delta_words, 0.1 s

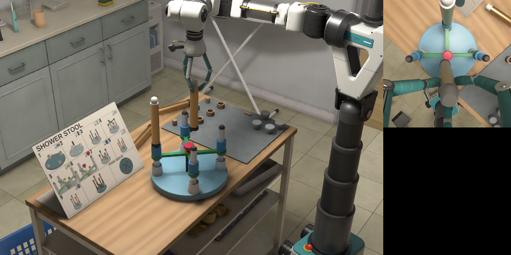R 12 970 1792, 0 100 0, 38 0 92, 24, tips 0 -17 197, 16 10 198, -15 10 198. Base. Camera 1383, 0 54 84, 100 0 0

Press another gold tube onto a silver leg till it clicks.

R left 2 up 22 near 64 tipaway 0 open 28t500536485i449471468m548469470 B500500500
